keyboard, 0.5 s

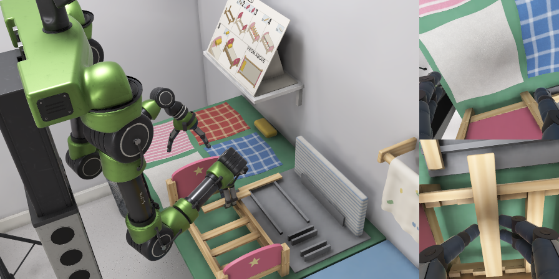R -38 1192 1199, 0 100 0, 41 0 -91, 23, tips 0 -20 145, 12 20 146, -12 20 146. L -172 1133 1440, 0 100 0, 100 0 -1, 126, tips 0 75 145, 12 -74 147, -12 -74 147. Base. Camera 1292, -5 61 79, 100 8 0

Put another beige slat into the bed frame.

R> a28 f14 s18 x14
